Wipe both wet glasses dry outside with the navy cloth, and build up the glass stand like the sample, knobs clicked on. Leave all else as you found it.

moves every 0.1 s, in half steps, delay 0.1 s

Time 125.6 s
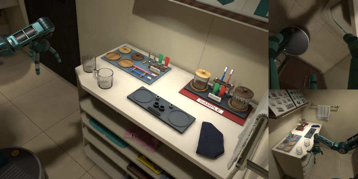C539 R388673500500600500587500450148t500416653i573542653m427542653e355625448

hold
R500498500501500498500t500506500i495497500m505497500
R501494498506500494500t500512500i490494500m510494500
R504484497513502489500t500511500i490494500m510494500
R506472497520502483500t500509500i491495500m509495500
R513460493526508477500t500506500i491495500m509495500
R522452489529518475500t500505500i491495500m509495500
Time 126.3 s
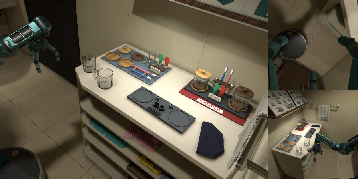C539 R390668500510599510586497449124t500429653i561535653m439535653e350628442

R533456488518530487500t500505500i497498500m503498500
R543468491501538507500t500507500i497498500m503498500
R545484497488538523500t500501500i499500500m501500500
R537498499480532530500t500507501i484491500m516491500
R525508500479522527500t500499500i499499500m501499500
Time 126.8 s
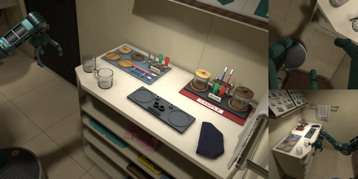C539 R399660498512599511568500426109t500436653i554531653m446531653e356626443

R514510499483514520500t500503499i500500499m500500499
R505510498490508510500t500501499
R501506498
R498504499
hold
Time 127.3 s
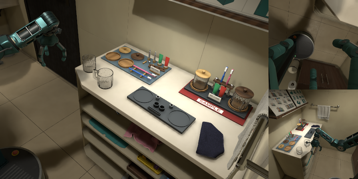C539 R402662497500600500560500420103t500440652i551530652m449530652e361623446

R502502501500500500500
hold
hold
B503500501
B509500505
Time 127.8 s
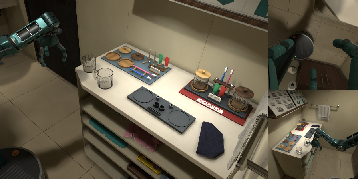C539 R402663497500600500560500420103t500440652i552530652m448530652e361623446

B519500510
B529500515
B538501520
R506502497 B546501525
B553501527
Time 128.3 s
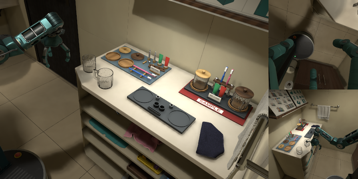C539 R410663496500600500564500423103t500440652i552530652m448530652e374623442

B560502529
B564502534
B568502535
B571502535
B573503537
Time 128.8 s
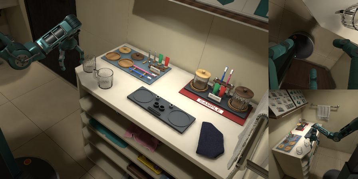C539 R430663492500600500573500431103t500440652i552530652m448530652e402623434

B573503537
B570502535
B568502533
B564502533
B558502530
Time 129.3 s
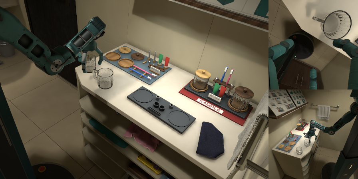C539 R455663491500600500581500441103t500440652i552530652m448530652e433623430

B551502526
B544501522
B536501517
B527501512
B517501509
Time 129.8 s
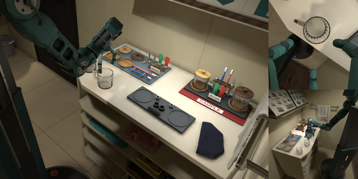C539 R470663493500600500586500449103t500440652i552530652m448530652e452623430

B508501503
B504501506
B506501517
B512501532
R503500500 B519501544
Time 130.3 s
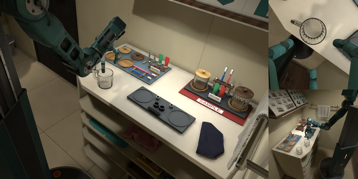C539 R470663495500600500588500452103t500440652i552530652m448530652e454623432

B524502553
R506502501 B528502561
B531502568
B533502572
B534503577
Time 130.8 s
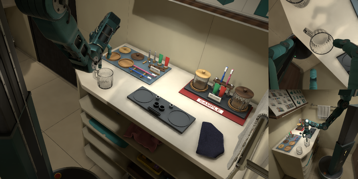C539 R461663505500600500596500472103t500440652i552530652m448530652e459623441

R498500501 B534503579
B533503576
B532502570
B529502565
B525502558
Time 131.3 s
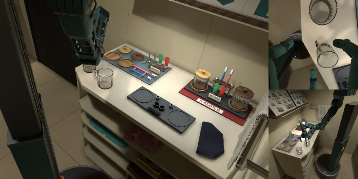C539 R447663515500600500600500497103t500440652i552530652m448530652e461623450

B520502549
B516501536
R500498498 B510501523
B504501511
R502500498
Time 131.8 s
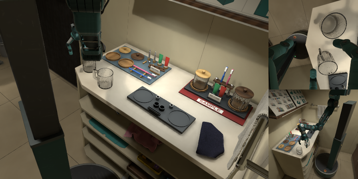C539 R438663519500600500599500513103t500440652i552530652m448530652e462623458

R500500498
hold
hold
hold
hold
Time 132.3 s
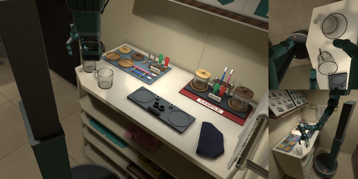C539 R437663518500600500599500514103t500440652i552530652m448530652e462623458

hold
hold
B500500500 E494500
E474499
E442498
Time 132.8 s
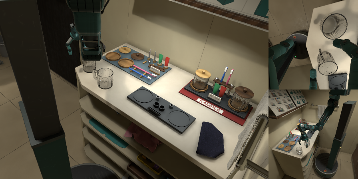C539 R437663518500600500599500514103t500440652i552530652m448530652e462623458

E407496
E378495
E361494
E358494
E369494
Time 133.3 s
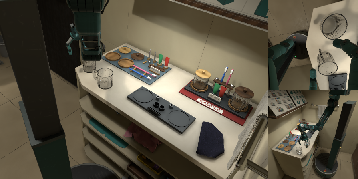C539 R437663518500600500599500514103t500440652i552530652m448530652e462623458

E394496
E430497
hold
hold
hold
